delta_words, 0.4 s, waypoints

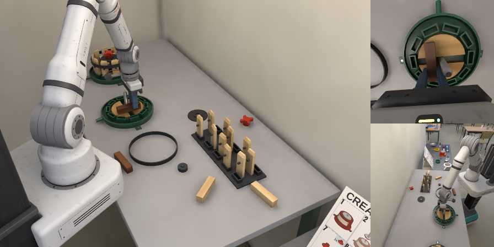R -229 839 1265, -1 100 0, -46 0 89, 22. Base. Camera 896, -1 60 80, 100 2 0

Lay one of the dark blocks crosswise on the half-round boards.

R down 3 tipaway 0 open 15
